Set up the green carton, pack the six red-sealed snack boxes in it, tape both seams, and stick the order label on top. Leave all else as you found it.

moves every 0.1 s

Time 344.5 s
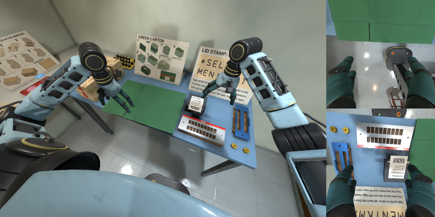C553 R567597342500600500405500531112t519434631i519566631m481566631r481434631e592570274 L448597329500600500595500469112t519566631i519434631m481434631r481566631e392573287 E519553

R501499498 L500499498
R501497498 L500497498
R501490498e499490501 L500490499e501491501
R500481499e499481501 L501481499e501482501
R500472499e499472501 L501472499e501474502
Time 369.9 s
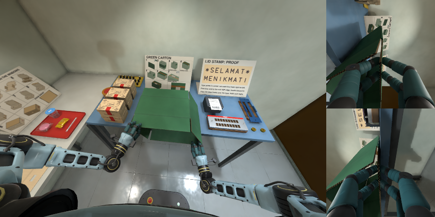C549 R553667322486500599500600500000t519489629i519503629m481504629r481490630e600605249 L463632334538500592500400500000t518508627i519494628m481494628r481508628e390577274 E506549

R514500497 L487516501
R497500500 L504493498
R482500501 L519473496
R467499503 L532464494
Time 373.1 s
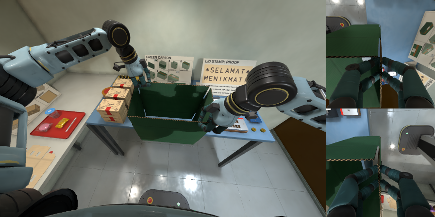C549 R540584305476595517492516402000t519490629i519504629m481504629r481491630e620554265 L480578354527595513508485598000t518508627i519494628m481494628r481508628e408537296 E506549

R498490476480500502500 L498520480481500502500
R498493482486500501500 L498515485486500501500
R499496490492500500500
hold
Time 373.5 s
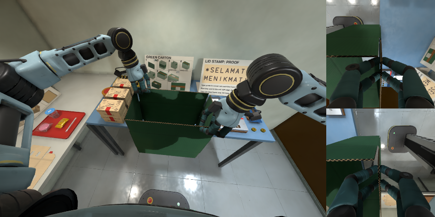C549 R539582299475597503491501400000t519490629i519504629m481504629r481491630e619553266 L479583350526596498508500600000t518508628i519494628m481494628r481507628e410539298 E506549

Rt500514494i500474482
hold
R500499498500499501500
Lr500474482
hold
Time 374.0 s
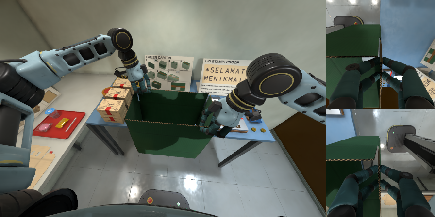C549 R539582299474597502492500400000t519490629i519504629m481504629r481491630e619553266 L479583350526597498508500600000t518508628i519494628m481494628r481507628e410539298 E506549

hold
B502500500
B508501500
B518501500
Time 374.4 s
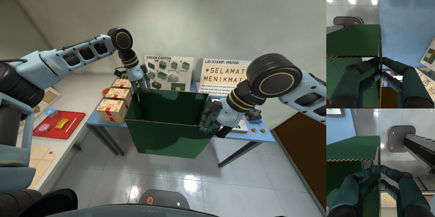C549 R539582299474597502492500400000t519490629i519504629m481504629r481491630e619553267 L479582350526597498508500600000t518508628i519494628m481494628r481507628e410539299 E506549

B527502500
B536502500
B543503500
B549503501
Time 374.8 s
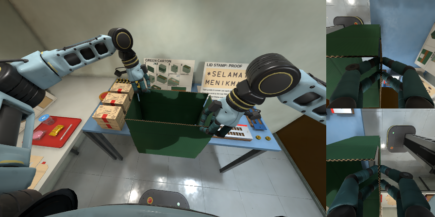C549 R539582300474597502492500400000t519490629i519504629m481504629r481491630e619553264 L479583350526597498508500600000t518508628i519494628m481494628r481507628e410540296 E506549

B552504501
B555504500
B555504500
B554503500
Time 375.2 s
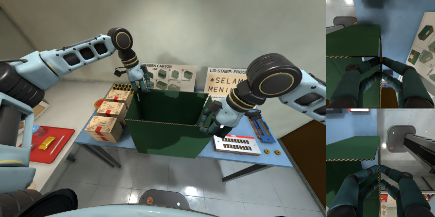C549 R539582299474597502492500400000t519490629i519504629m481504629r481491630e619553263 L479583350526597498508500600000t518508628i519494628m481494628r481507628e410539295 E506549

B551503501
B546503500
R500499497 B539503500
B532502500
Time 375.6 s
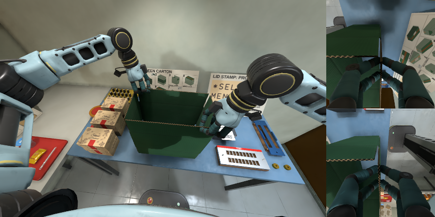C549 R539582298474597502492500400000t519490629i519504629m481504629r481491630e619553263 L479583349526597498508500600000t518508628i519494628m481494628r481507628e410539295 E506549

B523501501
B514501500
hold
hold
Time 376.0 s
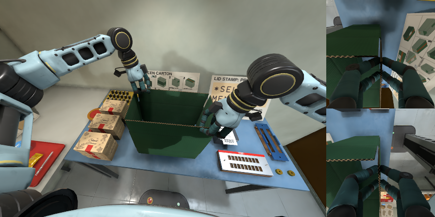C549 R539582298474597502492500400000t519490629i519504629m481504629r481491630e619553265 L479583349526597498508500600000t518508628i519494628m481494628r481507628e409539297 E506549

hold
hold
hold
R500503501 L500503501
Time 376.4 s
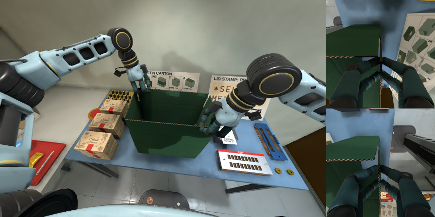C549 R539582299474597502492500400000t519490629i519504629m481504629r481491630e619553266 L479583350526597498508500600000t518508628i519494628m481494628r481507628e410539298 E506549

R500505499 L500504499
R500506498 L499506498
R500506497500500500500t500510495i500479486m500480488r500525484 L499506497t500492497i500516491m500515492r500479487
R500506498t500504499i500493497m500493497r500509496 L500506498t500497499i500506498m500505498r500493497
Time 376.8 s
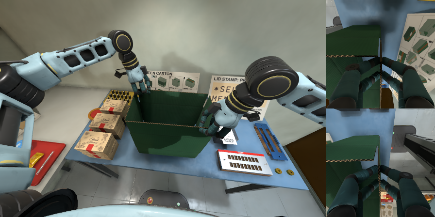C549 R539584299474597502492500400000t519490629i519503629m481504629r481491630e619554267 L479584350526596498508500600000t518508628i519494628m481494628r481508628e410540298 E506549

Rt500499500i500501500m500501500r500499500 Lt500501500i500499500m500499500r500501500
Rt500497500i500504500m500503500r500497500 Lm500499500
Ri500503500
hold
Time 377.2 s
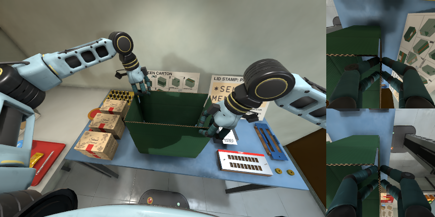C549 R539585299474597502492500400004t518487629i519507629m481507630r481488630e619554266 L479585350526597498508500600001t518509628i519492628m481492628r481509628e409541298 E506549

Rt500494500i500508500m500508500r500494500 L500499498t500506500i500494500m500494500r500506500
Rt500492501i500514501m500514501r500490501 Lt500513502i500487502m500487502r500512502
Rt500492502i500514501m500514501 Lt500516503i500485502m500485502r500515502
Ri500510501m500510501 Lt500509502i500490502m500490502r500510502
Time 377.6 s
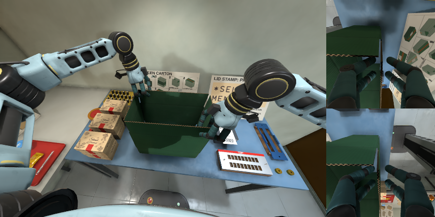C549 R539585299474597502492500400024t518479630i519519630m481519631r481480631e619554266 L479585350526596498508500600025t518522630i519480630m481481630r481520630e410541298 E506549

Rt500497501i500506501 Lt500503501r500505501
Rm500503500r500498500 Li500498501m500498501
R500496499 L500496499
R500477499 L500477499
R500459499 L500459499
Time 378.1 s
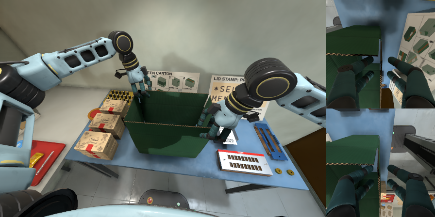C549 R539583299474597502492500400029t518477631i519523631m481523631r481477631e619554266 L479584350526596498508500600029t518523630i519477631m481477631r481523631e410540298 E506549

R499461498 L500461498
L500476498
hold
R500498499
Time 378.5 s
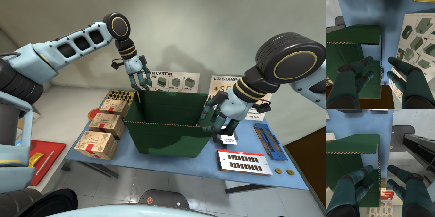C549 R539574299474597502492500400030t518477631i519523631m481523631r481477631e617550269 L479574350526596498508500600029t518523630i519477631m481477631r481523631e411537298 E506549

hold
hold
R516498516500500495500t500502499i500496499m500497499r500503499 L485498484500499506500t500499500i500504499m500503499r500497499e490494493
R531496534499499489500t500508498i500487497m500488497r500512497 L471496470501499511500t500493498i500513496m500512496r500488497e479491485
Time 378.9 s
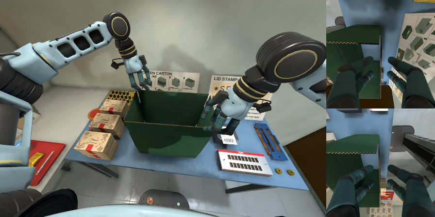C549 R540573300475597502492500400029t518477631i519522631m481523631r481477631e617550269 L479574349525597498508500600029t518523630i519477631m481477631r481523631e411536298 E506549

R544495549499499485500t500504500i500495500m500496500r500504500e492488510 L460494459501499515500t500496500i500505500m500505500r500496500e472489479
R547496552499498483500t500508501i500497501m500492501r500504501e491480510 L456495456501499516500t500492501i500503501m500503501r500492501
R545503547499499484500t500502502i500498502m500499502r500501502e493476506 L459501460500499516500t500499502i500501502m500501502r500499502
R540511539500499486500t500503501i500497501m500498501r500503501e495483504 L464511466500499514500t500497501i500503501m500502501r500498501
